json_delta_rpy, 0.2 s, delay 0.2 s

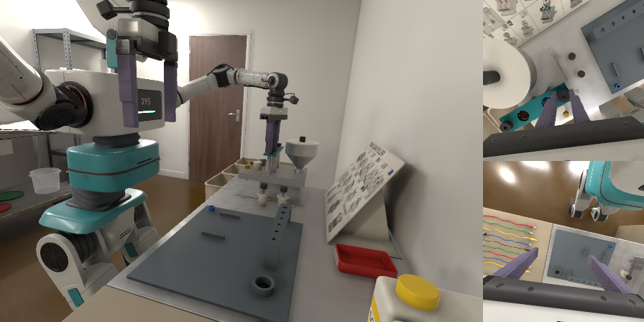R 331 -252 348, 0 0 -100, 0 100 0, 128. L 524 268 209, 0 0 -100, -43 -90 1, 29. Base. Camera 617 -711 394, -21 95 -24, 97 22 6

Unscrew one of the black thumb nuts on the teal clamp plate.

{"left": {"position": {"x": 0.2, "y": 0.2, "z": 0.1}, "rotation": {"roll": 0.5, "pitch": 0.1, "yaw": 24.1}, "grip": 0.00}}
